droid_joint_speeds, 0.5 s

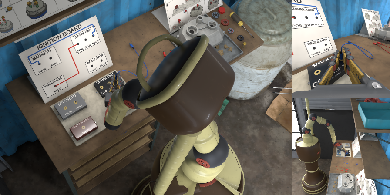R joints -42 34 74 62 -119 73 -10, 615 222 70, 94 -27 -20, -27 -96 2, 12. Torso joints 370. Base. Camera -270 424 1619, 42 -19 -89, -25 -96 8

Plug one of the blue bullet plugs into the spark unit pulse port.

[0.00, 0.02, 0.00, -0.01, 0.00, 0.00, 0.00, 0.95, 0.000, 0.000, 0.000, 0.000]
